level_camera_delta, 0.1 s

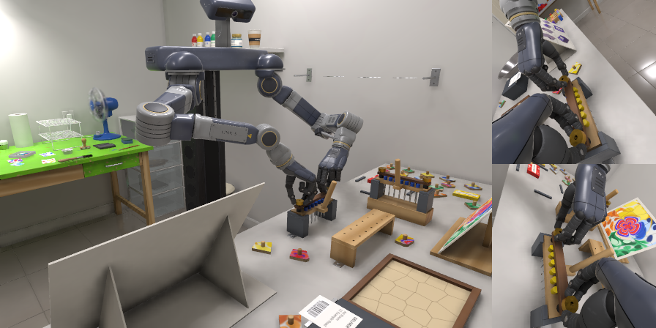R 164 397 910, 0 100 0, 99 0 17, 17, tips 15 28 124, 23 59 125, 6 60 126, -10 42 57, -22 41 52. L 269 398 1011, 0 100 0, 65 0 76, 17, tips 16 -31 124, 23 -63 125, 6 -63 125, -10 -42 56, -22 -41 51. Base. Camera 509, 0 29 96, 100 1 0

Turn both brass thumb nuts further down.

R499502500500537500485t502515496i499494498m500491496r500500500l500501499 L500501500500537500485t499487496i499507498m500505498r499499499l501501501 B500500500
